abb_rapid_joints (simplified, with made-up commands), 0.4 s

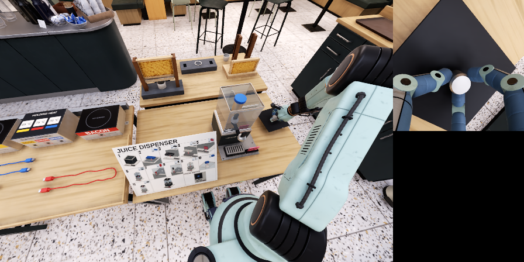R joints 45 43 97 59 24 -29, 440 -387 62, 40 -4 -92, 34 -92 19, 22, tips 0 -18 146, 18 10 145, -16 9 146. Torso joints 247. Base. Camera 41 197 739, 50 -10 -86, -19 -98 0
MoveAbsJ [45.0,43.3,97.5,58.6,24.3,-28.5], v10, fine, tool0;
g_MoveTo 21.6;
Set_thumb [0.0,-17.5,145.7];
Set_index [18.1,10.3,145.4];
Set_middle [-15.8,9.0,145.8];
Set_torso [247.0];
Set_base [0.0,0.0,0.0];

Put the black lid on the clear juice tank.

MoveAbsJ [44.1,35.3,102.1,52.9,25.3,-20.1], v150, fine, tool0;
g_MoveTo 7.1;
Set_thumb [0.0,-3.8,138.9];
Set_index [1.4,1.4,136.8];
Set_middle [2.0,-0.9,135.0];
